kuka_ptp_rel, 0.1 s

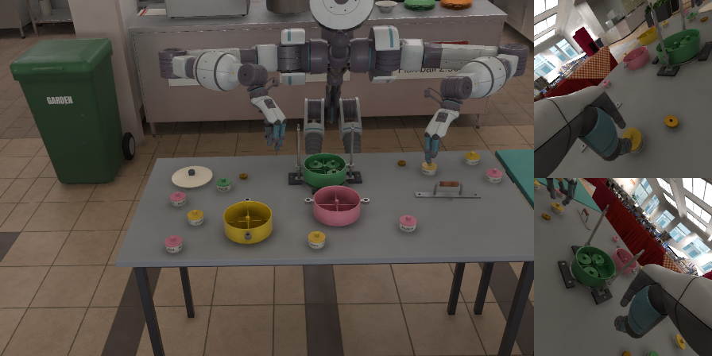R joints 141 79 -95 135 77 -60 24, 602 -264 125, 11 -7 -99, 82 57 5, 10, tips 21 37 153, 23 80 154, 9 54 92. L joints 121 83 -83 131 77 -55 22, 616 297 70, 5 -2 -100, -87 50 -5, 11, tips 22 -36 153, 23 -80 155, 8 -54 93. Torso joints 282. Camera 2251 -185 1001, -85 -6 -53, -4 100 -4

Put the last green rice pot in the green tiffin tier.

R: PTP_REL {A1 -0.73, A2 0.63, A3 0.21, A4 -1.48, A5 -1.55, A6 -0.28, A7 -1.16}
R: GRIP(9.9)
L: GRIP(11.2)
